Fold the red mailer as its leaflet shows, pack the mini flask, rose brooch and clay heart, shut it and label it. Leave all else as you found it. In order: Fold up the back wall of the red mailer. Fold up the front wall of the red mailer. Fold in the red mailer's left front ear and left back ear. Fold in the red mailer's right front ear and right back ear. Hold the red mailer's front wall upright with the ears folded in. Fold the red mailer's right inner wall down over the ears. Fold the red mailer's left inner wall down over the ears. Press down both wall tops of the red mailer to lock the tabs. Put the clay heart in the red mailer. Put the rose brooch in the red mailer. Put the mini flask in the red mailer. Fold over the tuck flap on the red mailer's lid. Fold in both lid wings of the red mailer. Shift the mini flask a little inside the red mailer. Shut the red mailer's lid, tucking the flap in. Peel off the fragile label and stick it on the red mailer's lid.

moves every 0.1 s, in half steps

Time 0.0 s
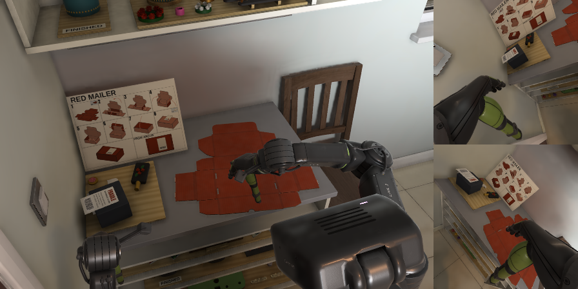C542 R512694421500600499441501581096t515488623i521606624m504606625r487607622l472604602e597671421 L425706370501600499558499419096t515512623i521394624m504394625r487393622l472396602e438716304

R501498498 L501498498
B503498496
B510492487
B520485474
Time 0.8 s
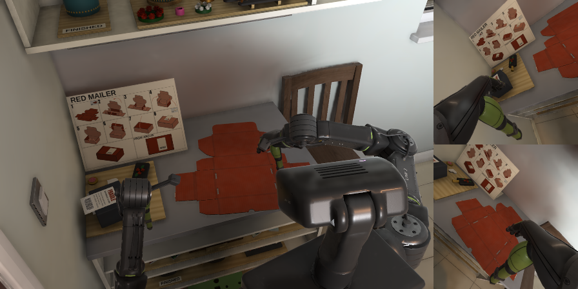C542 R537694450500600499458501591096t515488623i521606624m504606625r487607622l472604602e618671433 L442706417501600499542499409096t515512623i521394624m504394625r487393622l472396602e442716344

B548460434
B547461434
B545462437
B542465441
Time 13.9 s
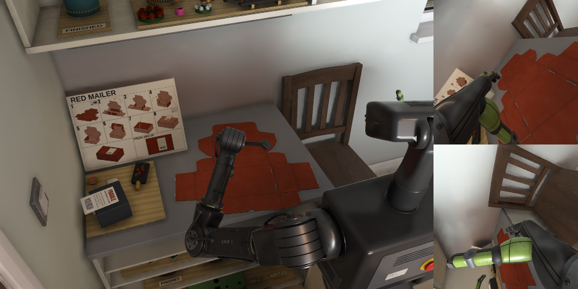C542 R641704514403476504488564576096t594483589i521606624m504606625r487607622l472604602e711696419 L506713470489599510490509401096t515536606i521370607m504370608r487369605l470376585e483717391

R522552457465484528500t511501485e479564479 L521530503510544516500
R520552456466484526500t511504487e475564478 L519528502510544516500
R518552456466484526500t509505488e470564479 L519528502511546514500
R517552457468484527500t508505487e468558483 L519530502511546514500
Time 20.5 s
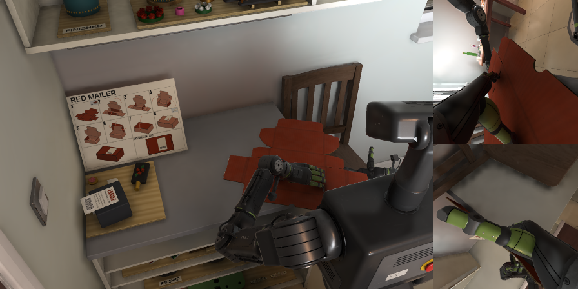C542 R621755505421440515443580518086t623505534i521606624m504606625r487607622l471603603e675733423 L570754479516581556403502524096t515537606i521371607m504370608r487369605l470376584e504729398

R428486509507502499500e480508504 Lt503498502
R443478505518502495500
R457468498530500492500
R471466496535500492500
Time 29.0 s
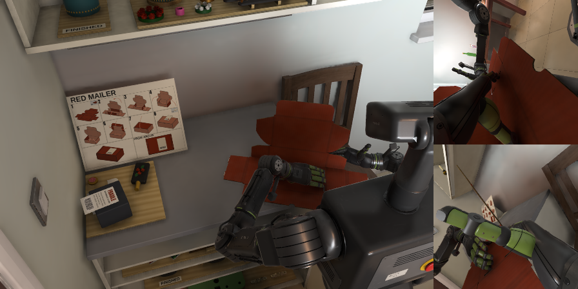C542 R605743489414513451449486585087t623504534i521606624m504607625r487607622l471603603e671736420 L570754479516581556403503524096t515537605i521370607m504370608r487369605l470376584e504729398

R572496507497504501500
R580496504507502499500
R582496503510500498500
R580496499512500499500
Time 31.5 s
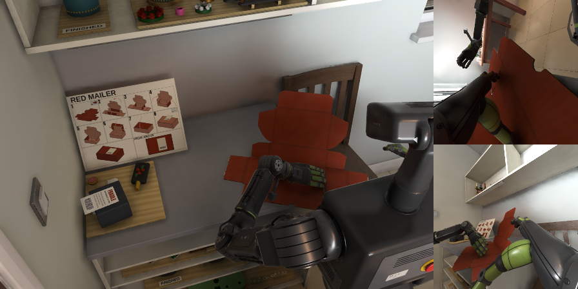C542 R646732470407535492469432566096t545464605i521628609m504627611r487626608l469619591e684736388 L570754479516581556403503524096t515537605i521370607m504370608r487369605l470376584e504729398

Rt473499502r500504496l500505494
Rt491500499l500504495
Rt498500499
R497496497506504492500t498508507i500488510m500488510r500489510l502492509
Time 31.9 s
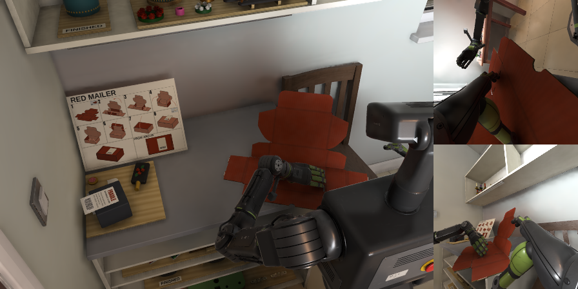C542 R646732470407535492469432566096t516463607i521629607m504630608r487630604l469625584e684736388 L570754479516581556403503524096t515537605i521370607m504370608r487369605l470376584e504729398

R497490488517510477500t499512509
R498484479524514467500t499512509i500487510m500488510r500489509l502491510
R498482479526516463500t499509506i500486509m500487508r500487508l501489509e513484453
R498484479526516463500t500506503i500487507m500487507r500487508l500489509
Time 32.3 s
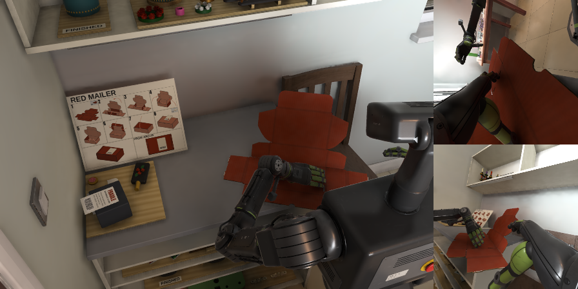C542 R646730466419558510458430558096t515477617i521613621m504613622r487614617l472610598e686734380 L570754479516581556403503524096t515537605i521370607m504370608r487369605l470376584e504729398

R498486479526516463500t500504502i500485506m500487505r500488506l500489507 Li508505503
R496486480527516464500t500504502i500486503m500488502r500488503l500488507
R496486480528516467500t500505503m500489501r500488501l500492504
R495496482531516475500t500508504i500487500m500487500r500488500l500496502
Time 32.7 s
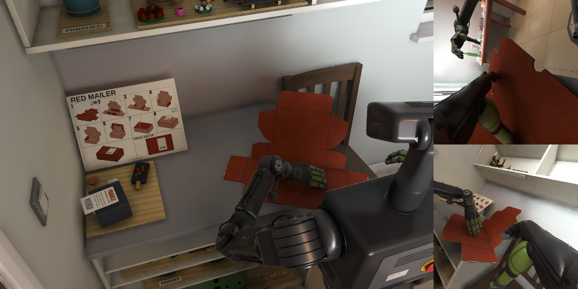C542 R647728463439572533446432549096t515483621i521596625m504598625r487598622l472597606e684732369 L570754479516581556403502524096t515537605i521370607m504370608r487369605l470376584e504729398

R493512486538514489500t500512504i500488500m500488500r500489500l501492503
R490526493542510504500t500512503i500488500m500488500r500489500l500487502e424524459
R489534499543504517500t500510502i500488500m500488500r500488500l500487501e436518473
R489540504539502525500t500512501i500488500m500488500r500488500l500490500e450516488
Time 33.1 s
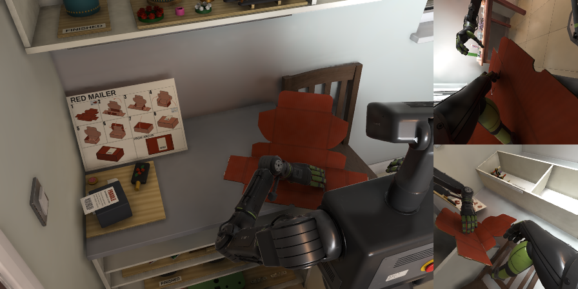C542 R645732462440558555451419532073t515495624i521582625m504584625r487586622l473583610e670736360 L570754479516581556403502524096t515537605i521370607m504370608r487369605l470376584e504729398

R490544507538502527500t500513500i500495500m500489500r500488500l500497500e458516500
R490544507537502524500t500511500i500495500m500495500r500495500l500496500e460520515 Li508504504
R490544507534502522500t500510500m500497500r500495500e456524528
R486544507524500515500t500511500r500498500
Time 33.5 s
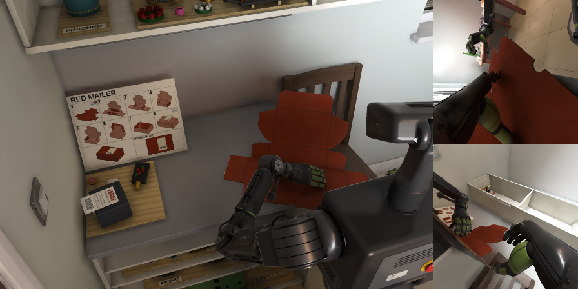C542 R643741463433528569469405508051t515509625i521574625m504575625r488576622l473577609e660741363 L570754479516581556403503524096t515537605i521370607m504370608r487369605l470376584e504729398

R485540509514500509500t500512500
R485534509t500508499i500495499m500497499
R486532507500500500500t500504500i501500500m500499500
R482526510500500500500t500508499i500497500m500498500
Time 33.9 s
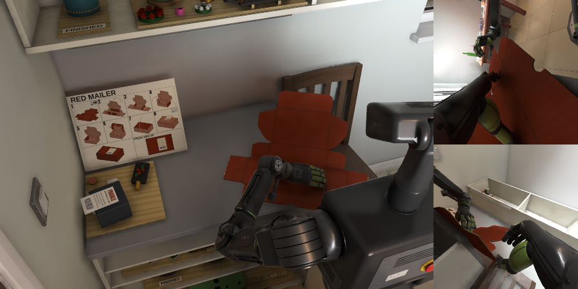C542 R639750465432520571473404502037t515520624i521571625m504573625r488574622l473576609e655744368 L570754479516581556403503524096t515537605i521370607m504370608r487369605l470376584e504729398

R474518514t500501500i500503500m500501500
R466512515t500499500i500502500m500501500
R465508515 Li508505503
R465504515e494502504
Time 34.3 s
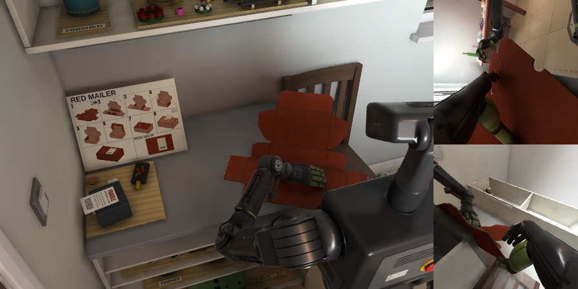C542 R632752468432520571473404501038t515521624i521573625m504573625r488574622l473576609e651745370 L570754479516581556403503524096t515537605i521370607m504370608r487369605l470376584e504729398

R464502516e505500503
R474502512e508498502
R489500506e504498500
hold
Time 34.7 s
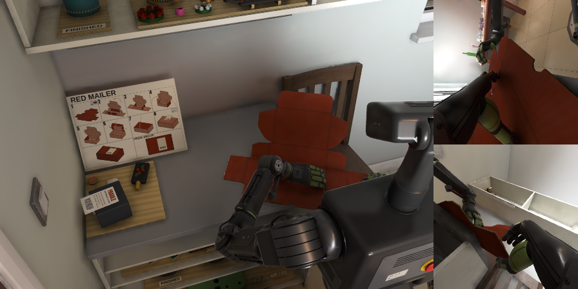C542 R628752470432520571473404502038t515520624i521573625m504573625r488574622l473576609e652745371 L570754479516581556403502524096t515537605i521370607m504370608r487369605l470376584e504729398

Li508505504
R499500502
Rt500505500i500496500m500496500r500494500l500495500
hold
Ri500496500m500496500r500494500l500495500
Rt500504500i500496500m500496500r500494500l500495500
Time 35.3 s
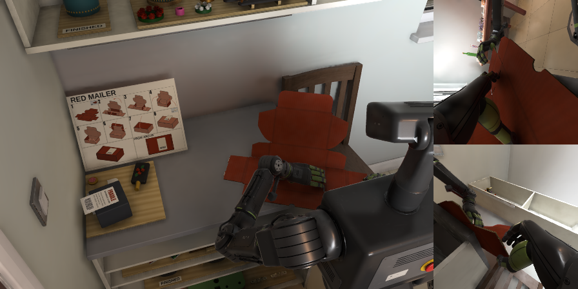C542 R627753470432520571473404502030t515525624i521570625m504570625r488568622l473571609e652745371 L570754479516581556403502524096t515537605i521370607m504370608r487369605l470376584e504729398

Rt500504500i500496500m500496500r500494500l500495500
Ri500496500m500496500r500494500l500495500
Rt500504500i500496500m500496500r500494500l500495500
Rt500504500i500496500m500496500r500494500l500495500
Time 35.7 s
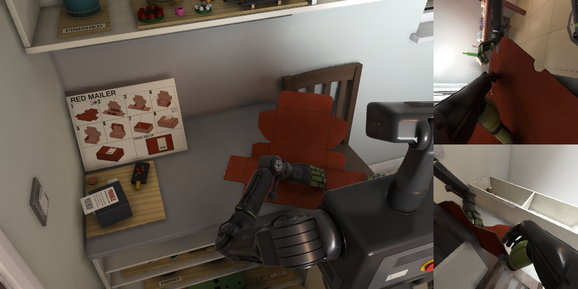C542 R627753470432520571473404502022t515528624i521565625m504565625r488562622l472566609e652745371 L570754479516581556403502524096t515537605i521370607m504370608r487369605l470376584e504729398

Rt500504500i500496500m500496500r500494500l500495500
Rt500504500i500495500m500495500r500494500l500495500
Rt500504500i500495500m500495500r500494500l500495500
Rt500504500i500495500m500495500l500495500
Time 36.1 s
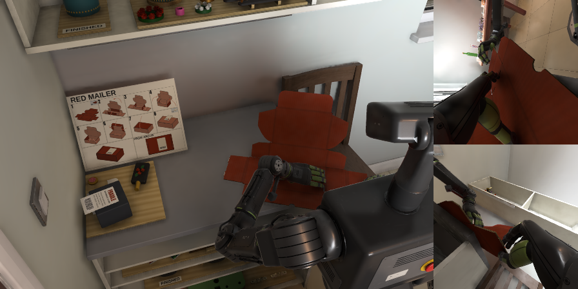C542 R628753470432520571473404502011t515533624i521559625m504559625r487554622l472559609e652745371 L570754479516581556403502524096t515537605i521370607m504370608r487369605l470376584e504729398

Rt500504500i500495500m500495500l500495500
Rt499505500i500495500m500495500l500495500
Rt499505500i500495500m500495500
Rt500501500i500497500m499500500r500498500l501497500
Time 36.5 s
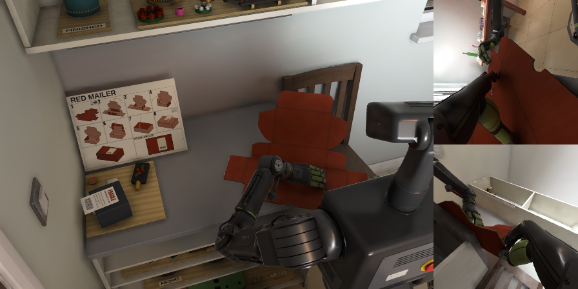C542 R628753470432520571473404502002t515537625i521555626m504553625r488551622l472553609e652745371 L570754479516581556403502524096t515537605i521370607m504370608r487369605l470376584e504729398

Rt501513495i499493497m500498499
Rt503526488i499486493m500495497 Lt503500500i508505504
Rt505535481i498482490m501492495
Rt504532483i498480490
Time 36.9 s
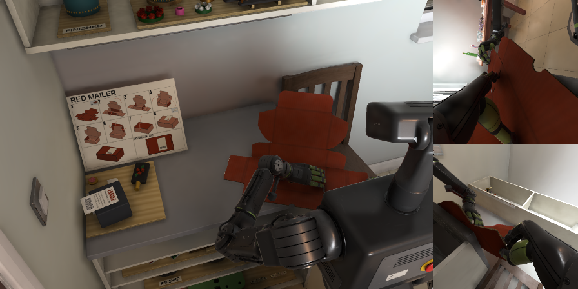C542 R628752470432520571473404502000t516541623i523554625m504552624r487550622l473551609e652745371 L570754479516581556403503524096t515537605i521370607m504370608r487369605l470376584e504729398

Ri496479490m501492496r501494497l500499500
hold
hold
hold
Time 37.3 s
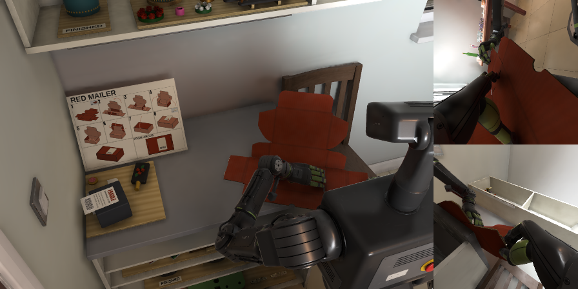C542 R628752470432520571473404501000t516541623i523554625m504552624r487549622l473551609e652745371 L570754479516581556403503524096t515537605i521370607m504370608r487369605l470376584e504729398

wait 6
L496514498500500504500
R497500505500498500500 L495510497499496502500
R497500531500486500500 L492510498498484504500i508505504
R495500559498472499500 L487512499500472504500
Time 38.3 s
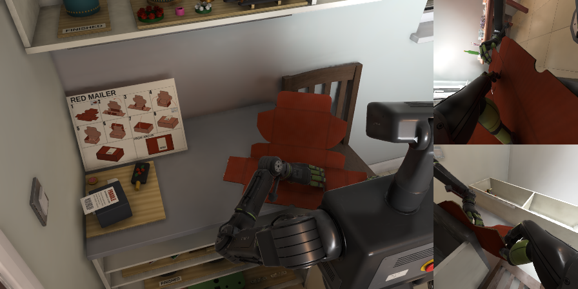C542 R627753472429520567473404500000t516541623i523554625m504552624r487549622l473550609e654745375 L569754479514582556402504519096t515537605i523371608m504370608r487369605l470376584e504730397

R492500575498468499500 L486512498500468504500
R486500577499468497500 L486512498498466504500i505505503
R482498578499466497500 L485512500498464504500
R476500575499466497500 L483512499500464504500t501499500i504504503
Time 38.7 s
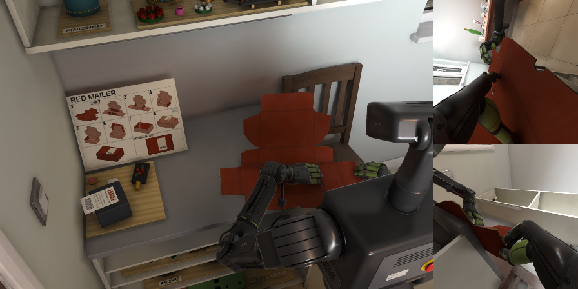C542 R625753486416520550474404494000t516541623i523554625m504552624r488549621l473550609e662745402 L567754479501582558400504497096t515537605i523371608m504370608r487369605l470376584e505733392

R473500573498468499500 L484512497500466504500i504504503
R472500566498470499500i497478489 L484512497498468504500i503504503
R482498540499482497500 L488510497498480504500
hold
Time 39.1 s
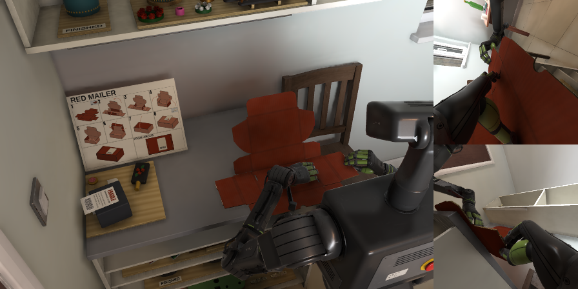C542 R618753500406520527476404487000t516541623i520554625m504552624r487548621l473550609e660736428 L564754479487582556404503473096t514536605i522370607m504370608r487369605l470376584e508736388

Lt503501499i504505503
hold
Rt502524489i500484493m500494497r501496498 Lt504501499i503505503
Rt500509497i500494498m500498499r500499499 Lt504501499
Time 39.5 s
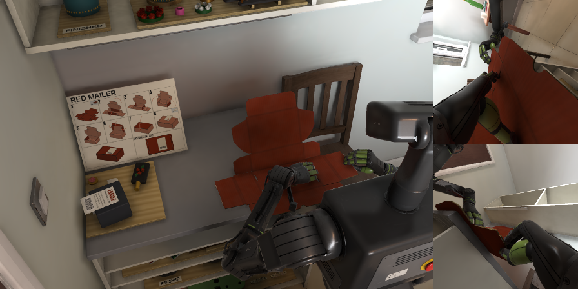C542 R618753500406520527476404487000t516541623i520554625m504552624r488548621l473550609e660736428 L564754479486581556404503472096t514536605i522370607m504370608r487369605l470376584e508736388

Rt500499500i500501500m500501500r500501500l500501500 Li503506504
Rt500497500i500503500m500503500r500503500l500504500 Lt504502499
Rt500496500i500505500m500505500r500504500l500505500 Lt505502499
Rt499483500i500516500m500517500r500518500l500522500
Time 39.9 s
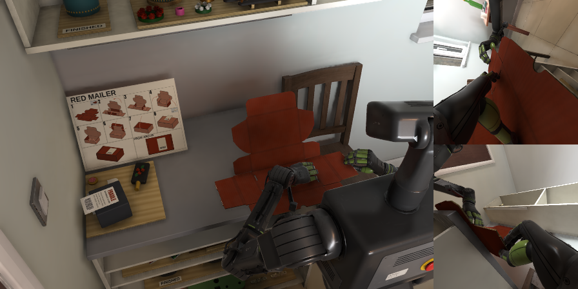C542 R618753500406521528475404488003t516537624i520557625m504555624r487551621l473554609e661736428 L564754479486581556404503473096t514537605i521370607m504370608r487369605l470376584e508736388

Rt499472500i500527500m500527501r499531501l499525501 Lt504501499
Rt499464500i501528500m500531501r500536501l500536498 Lt502501499
Rt500465499i501536498m500533501r500541500l499528496
Rt500467494i501536492m500539493r501533494l499532486
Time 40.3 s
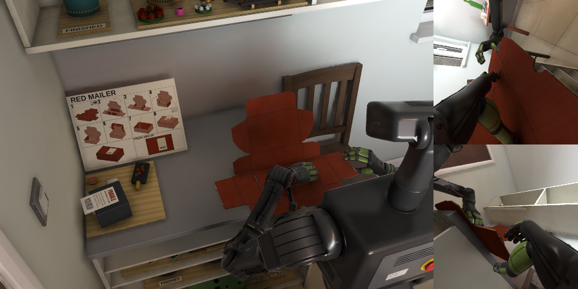C542 R618753500406521528475404488073t515501625i520590626m504589626r487591623l472591609e661736428 L564754479486581556404503473096t514537605i521371607m504370608r487369605l470376584e508736388

Rt501470489i501538482m500537485r501539482l498531478
Rt499474484l499524481
Rt499482486i500515488
Rt500491492m500508494r500506495
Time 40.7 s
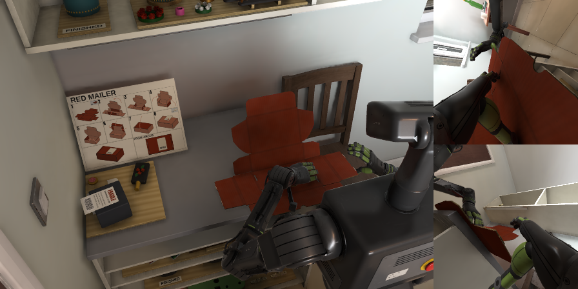C542 R618753500406521528475404488096t514469612i521627609m504625612r488629606l470621589e661736428 L564754479486581556404503473096t514537605i521371607m504370608r487369605l470376584e508736388

Rl499504495 Lt502501499i503505504
Rt501498498l499503496
hold
hold
R503498499 L495506497i503504503
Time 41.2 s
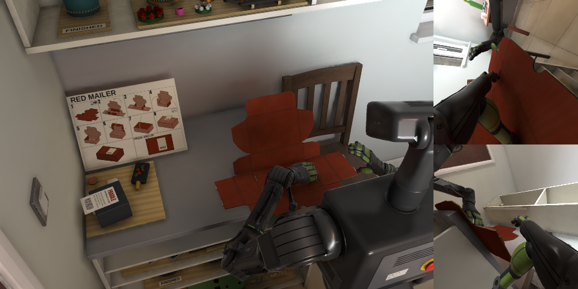C542 R618753500406521528475404488096t515463606i521629607m504630608r488631604l470623585e660736428 L564754479487582556404503473096t514537605i521370607m504370608r487369605l470376584e508736388

R515498500 L495490497
R530496503 L495470497497500505500
R539494502 L496456498t501500500
R539494501 L501454498t499499501i499498499
